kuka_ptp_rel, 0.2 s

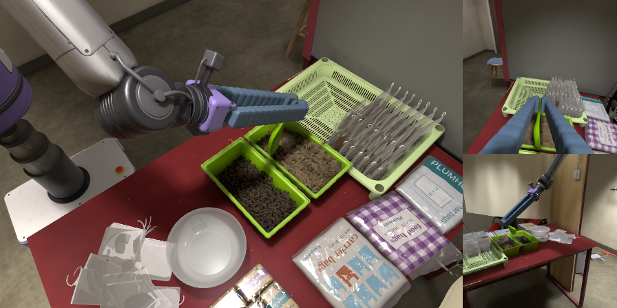R joints 69 62 83 -101 -50 44, 647 -732 216, 79 5 -61, 8 -100 2, 1. Torso joints 272. Camera 272 -1073 774, 28 48 -83, 80 -59 -7

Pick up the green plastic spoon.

PTP_REL {A1 0.13, A2 0.17, A3 0.70, A4 -0.76, A5 -2.08, A6 -9.25}
GRIP(0.0)
